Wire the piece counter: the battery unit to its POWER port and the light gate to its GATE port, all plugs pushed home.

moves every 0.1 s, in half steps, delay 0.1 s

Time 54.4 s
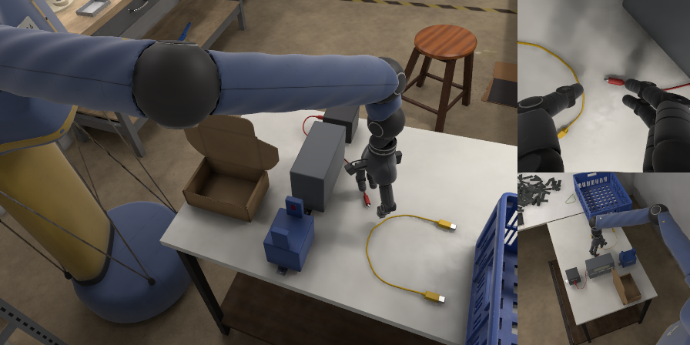C549 R548714406500600500481500598069t500454674i515545675m485545676e459580362

R514478498497502470500t500508490i500488484m500488484
R511478495497508457500t500512485i500489486m500489486
R508486501500516450500t500511488i500490491m500490491
R506490505509532453500i500498498m500498498
R503492506518548466500i500497499m500496499e470530450
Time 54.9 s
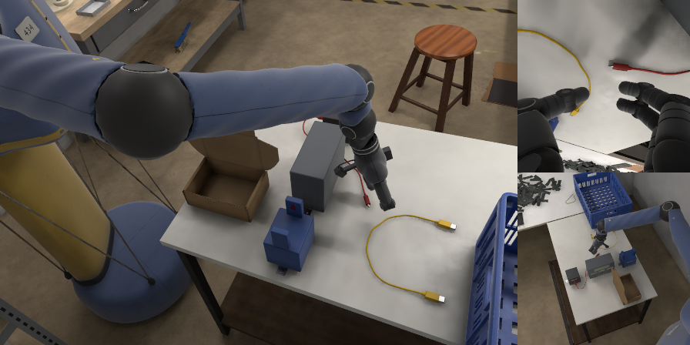C549 R552711406532595497491506599042t500467659i515531660m485531661e451579347

R501496506523558478500t500501501i500499500m500499500e481532472
R501496508527560489500t500495506i500495499m500495499
R499496506529560493500t500498503i500499500m500499500e493528489
R497498506529558495500t500502498
R495496507529558497500i500501500
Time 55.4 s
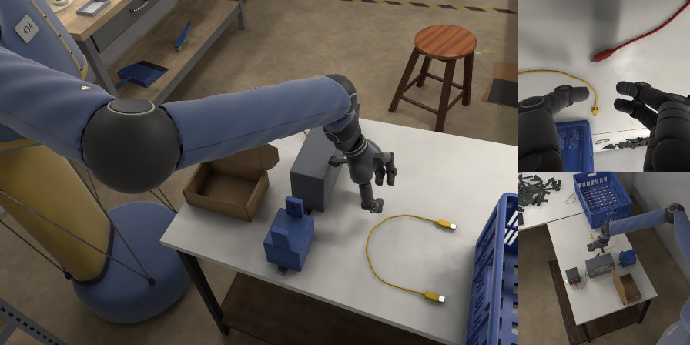C549 R553710407543590497544482588040t500466662i515528660m485528660e446586339

R493498507528558499500
R495498509528560503500e504524504
R493500511527560509500
R492496513524558517500
R490498513521552527500
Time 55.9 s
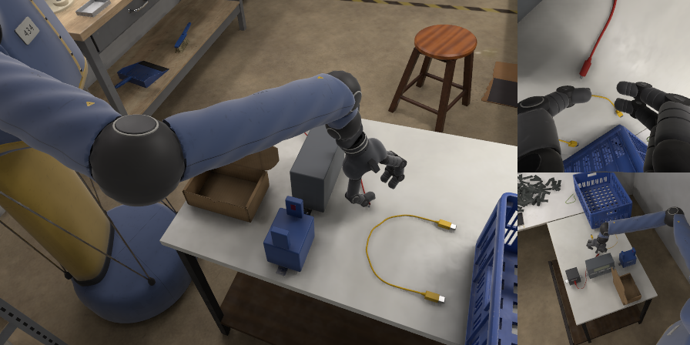C549 R552711409537593498584467543037t500470658i515529660m485528660e446592339

R488500515514546538500
R484500516509534543500e554502587
R475498521504518539500e547486582
R472496519501506528500e537484565
R479494512500500516500e523490541
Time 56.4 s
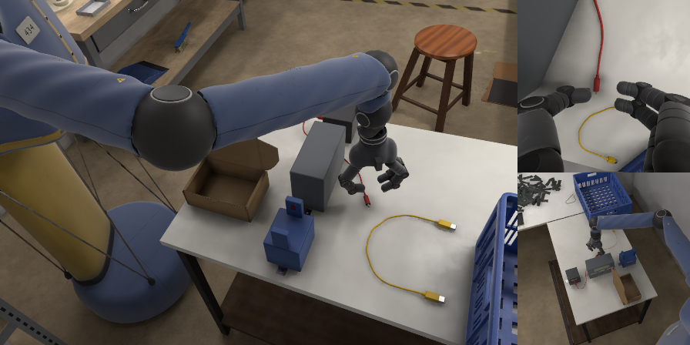C549 R546712413505600500599495511037t500470658i515529660m485529660e455593354

hold
R498496500500500502500
hold
R498500504t500504500i500496500m500496500
R498512504t500501500i500499500m500498500
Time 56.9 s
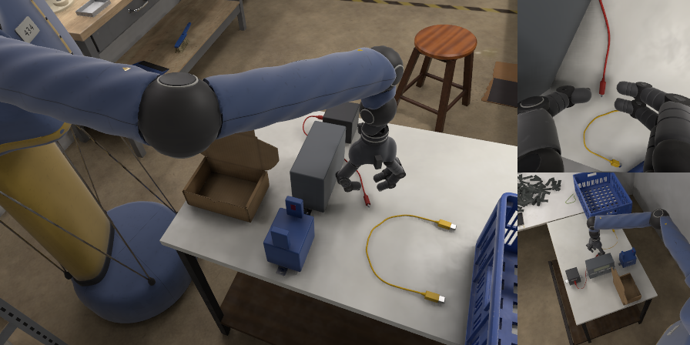C549 R545712414500600500599500511037t500470658i515529660m485529660e457591358

R498526502t500505498i500496498m500495498
R498532500498498500500t500499500i500499500m500499500
R498532500t500504499i500496499m500496499
R498528502t500501501i500499501m500500501
R498524502t500503499i500498499m500497499
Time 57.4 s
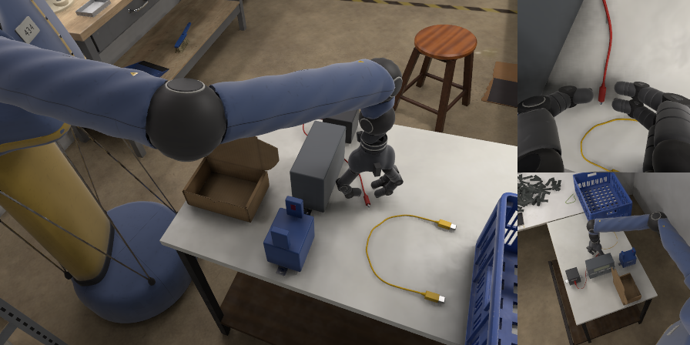C549 R545720414499600499599501512028t500474658i515524659m485524659e458595360

R498518500t500500501i500500501m500501501
R496514500
R498508502
R498504502
hold
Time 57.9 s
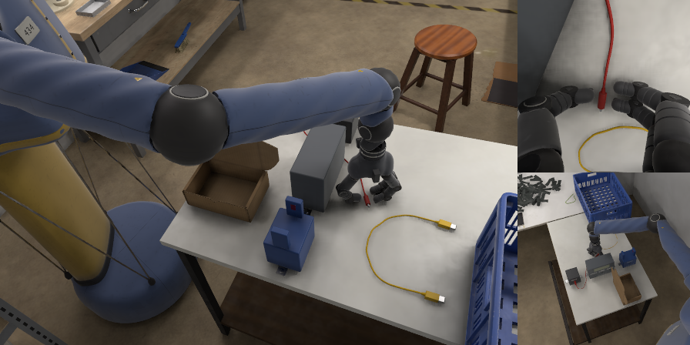C549 R545724414500600499599500512027t500474659i515524660m485524660e458599361

Ri500501501
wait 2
Rt500505500i500496500m500495500
hold
Ri500496500
Rt500503501i500496501m500496501
Ri500496501m500496501
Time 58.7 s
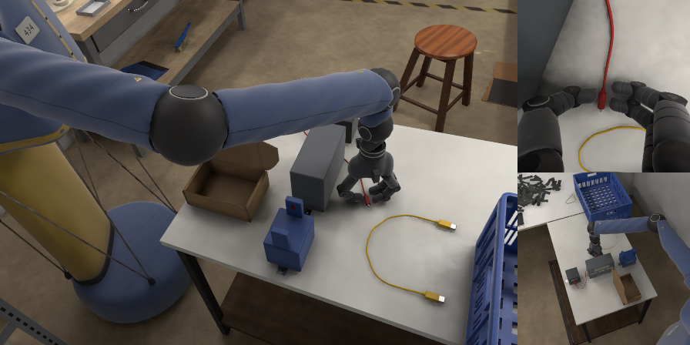C549 R545725414500600499599500512019t500479658i515520659m485520660e458599361

Rt500503501i500496501m500495501
Rt500503500i500495500m500495500
Rt500504500i500495500m500495500
Rt500504500i500495500m500495500
Rt500499500i500496500m500500501
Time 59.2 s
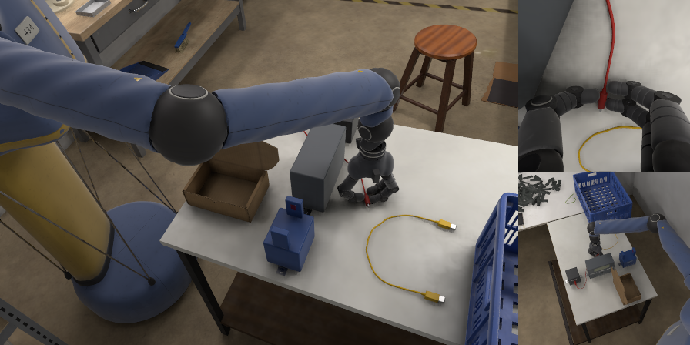C549 R545724414500600499599500512008t500483658i515514660m485513660e458599361

Ri500495500m500501500
Ri500495500
Ri500495500
Rt500502500i500499500m500499500
Rt500506498i500498498m500495498
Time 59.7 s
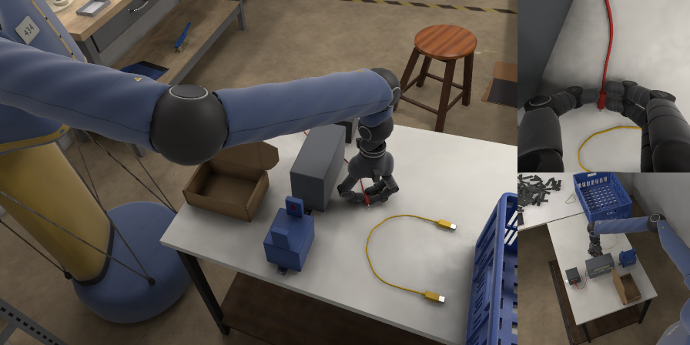C549 R545724414500600499599500512007t500482658i515509660m485513660e458599361

R496498502t500510496i500495497m500493497
R496492502t500510495i500493496m500492496
R498484502m500492496e503492506
R498478502t500509495
R498474502t500507497i500494497m500494497
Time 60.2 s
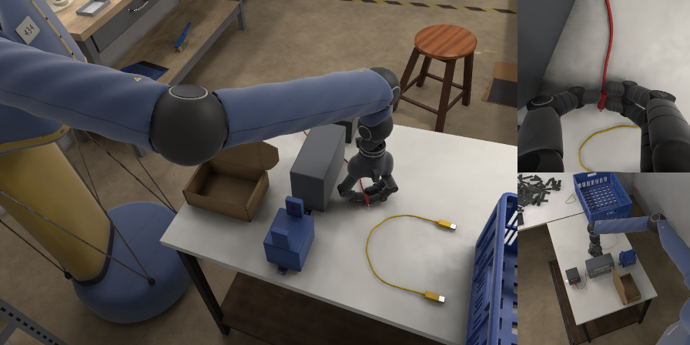C549 R545724414500600499599500512004t500485658i515509659m485512660e458598361

R496472502t500506498i500495498m500494498
R498474502t500506497
R498484502i500494497
hold
hold
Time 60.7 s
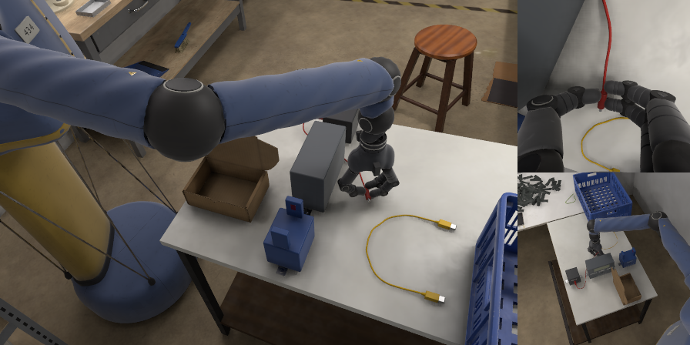C549 R544718414500600499599500512004t500485658i515510660m485512661e458595360

R508472521
R517446542e520466539
R523428559500498496500t500507497i500493497m500493497e523444547
R521424565499496492500i500494497e518452536
R516420568500492484500e506456517
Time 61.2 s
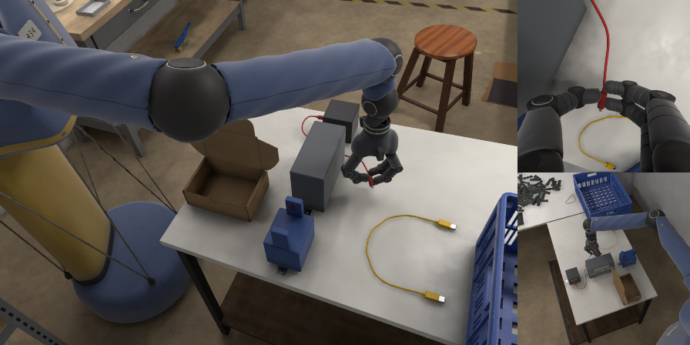C549 R548710421501600500599499513004t500485658i515509660m485512661e460587365

R504432569500486480500t500508496i500493496m500493496
R496434570501480476500t500507496
R485438577501476474500
R467450577501474476500e487494472
R455458577499472478500i500493497e489494477
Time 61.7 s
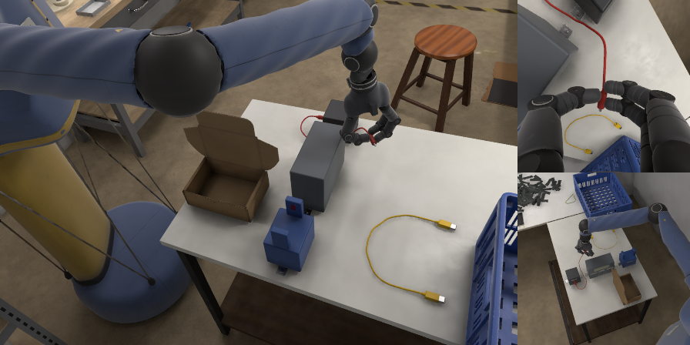C549 R549691441520598501594480527003t500485658i515509660m485512661e459576364

R441468574498470484500t500508496i500493496m500492496
R433476571495468491500t500507497i500494497m500493497
R426484564494466497500
R421492559494466501500t500507496e505488513
R416500549492466501500t500508496i500493496m500493496e503492508
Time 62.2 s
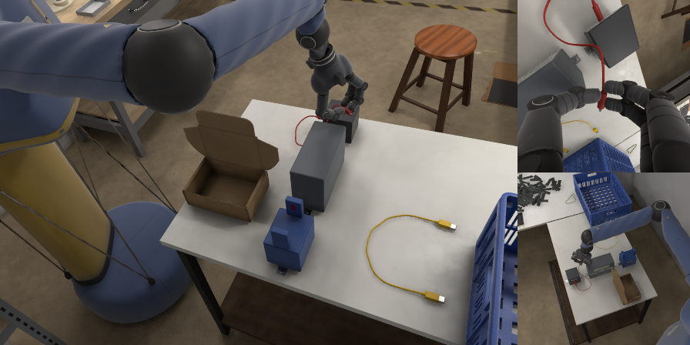C549 R533683460532595506579470554003t500485659i515509661m485512661e458573362

R415508541490464501500t500509495i500492495m500492495e503494508
R412520530489464505500t500508496i500493496m500492496
R413530520491466511500
R416542509490468517500i500492496
R424550495489468523500t500510495i500491495m500491495e507514513
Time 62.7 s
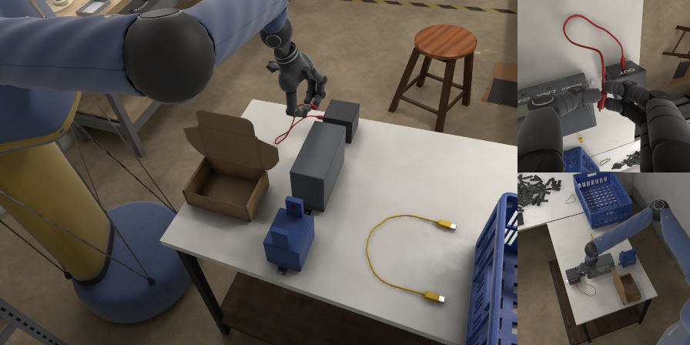C549 R510687469527596508558478579003t500485659i515509660m485512661e459571364

R438558481489470525500e505522507
R450564466489470527500e504528502
R473570453491474525500t500508496i500492496
R496570447494476521500i500493496m500492496
R521558456496482514500i500492496
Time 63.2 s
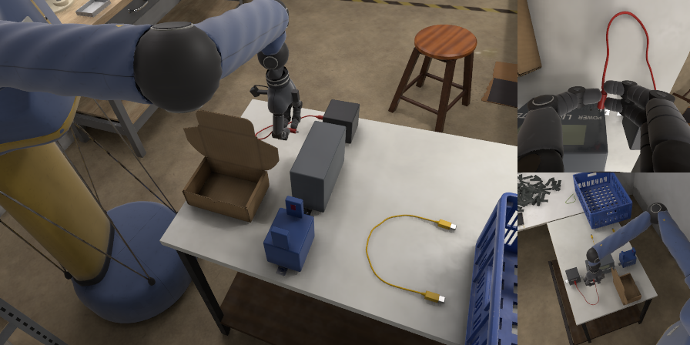C549 R495704462505600503536496593003t500485659i515509661m485512661e460577365

R535542472499490508500t500510495i500491495m500491495
R528520487t500509495i500492495
Rt500507496i500493496m500493496
hold
hold
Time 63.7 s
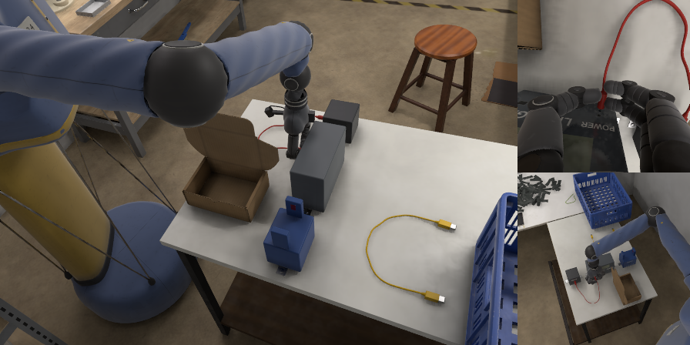C549 R501714455497600501527500596003t500485659i515509661m485512661e460583365

hold
hold
R504498500498502498500
R510498499498504498500
R510498499
R506498499
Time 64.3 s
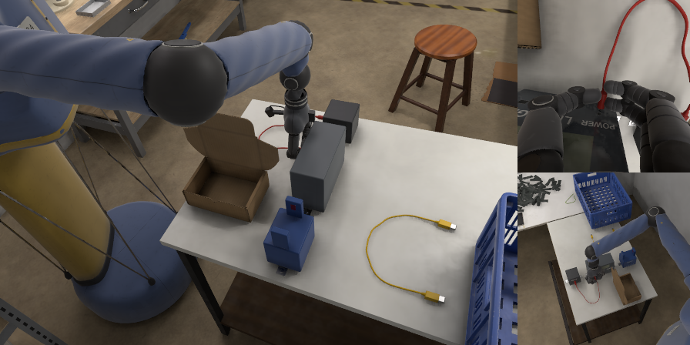C549 R502714455498600501529500596003t500485659i515509661m485512661e461583366

R504498498
R504498498
R504498498t500508496m500492496
R504496498t500509495i500492495e502496504
R504496498t500510495i500491495m500491495
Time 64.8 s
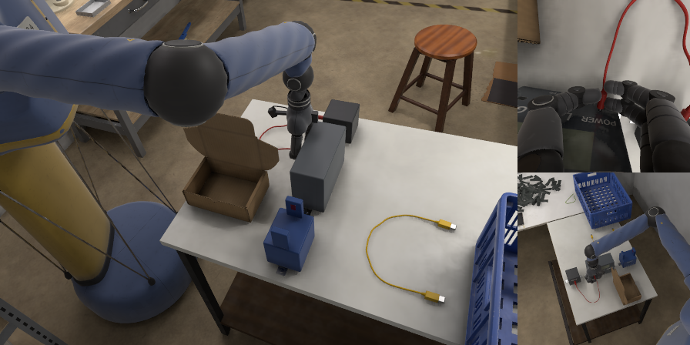C549 R504715454498600501529500596003t500485659i515509661m485511661e461583366

hold
Rt500508496i500492496m500492496
R502498500t500506497i500494497m500494497
Rt500503498i500496498m500496498
hold
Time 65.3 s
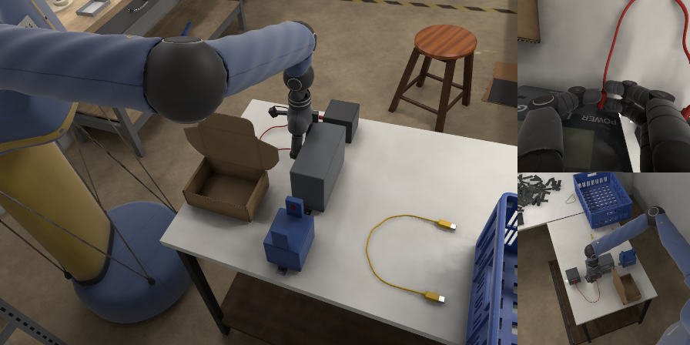C549 R504715454498600501529500596003t500485659i515509661m485511661e461582366

R504496498
R508496497
R511498495
R509498495
R508498497
